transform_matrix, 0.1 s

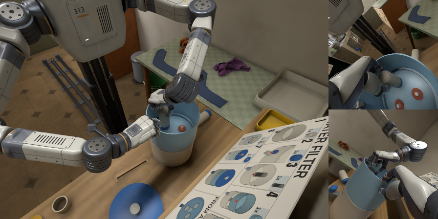R 514 -64 267, 0 57 -82, 0 82 57, 0, tips 15 38 123, 24 53 125, 7 53 125, -10 43 56, -22 42 51. L 461 33 252, 0 -1 -100, 100 1 0, 26, tips 15 -18 124, 15 -72 125, 7 -45 63, -10 -42 56, -21 -42 51. Base. Camera 803 -268 781, -49 44 -75, 68 73 -2
right matrix: -1.000 -0.001 0.002 0.514 0.000 0.822 0.569 -0.064 -0.002 0.569 -0.822 0.267; gripper: 0.000; thumb: 0.015 0.038 0.123; index: 0.024 0.053 0.125; middle: 0.007 0.053 0.125; ring: -0.010 0.043 0.056; little: -0.022 0.042 0.051
left matrix: -0.008 1.000 -0.003 0.461 1.000 0.008 -0.008 0.033 -0.008 -0.003 -1.000 0.252; gripper: 0.026; thumb: 0.015 -0.018 0.124; index: 0.015 -0.072 0.125; middle: 0.007 -0.045 0.063; ring: -0.010 -0.042 0.056; little: -0.021 -0.042 0.051
base: 0.000 0.000 0.000

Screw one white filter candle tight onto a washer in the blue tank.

right matrix: -1.000 -0.002 0.002 0.514 0.000 0.819 0.574 -0.064 -0.003 0.574 -0.819 0.267; thumb: 0.018 0.055 0.117; index: 0.021 0.044 0.122; middle: 0.005 0.042 0.119; ring: -0.010 0.042 0.056; little: -0.021 0.042 0.051
left matrix: 0.384 0.923 0.002 0.462 0.923 -0.384 0.003 0.034 0.004 0.001 -1.000 0.251; gripper: 0.010; thumb: 0.017 -0.043 0.118; index: 0.018 -0.047 0.118
